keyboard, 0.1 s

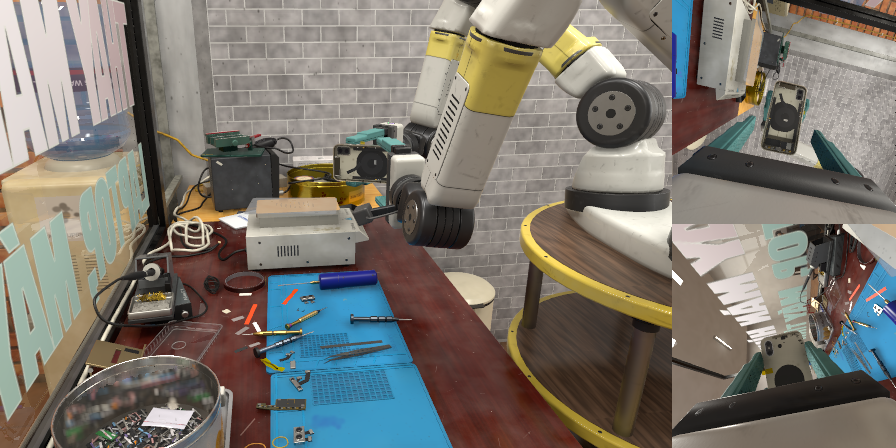R 34 220 964, -61 0 -79, 0 100 0, 70. L 84 220 883, -18 0 98, 0 -100 0, 95. Camera 1221, 0 34 94, 100 1 0

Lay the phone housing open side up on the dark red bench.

R> x6 L> a1 w7
